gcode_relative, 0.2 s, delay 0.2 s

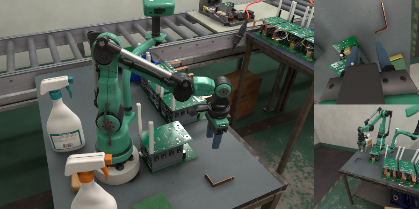R 271 94 130, 0 0 -100, 54 -84 0, 35. Camera 324 -486 673, -29 75 -60, 93 36 0

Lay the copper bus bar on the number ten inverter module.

G91 G1 X17.0 Y-12.4 Z-24.4 A0.4 B-0.2 C4.4 S35.5
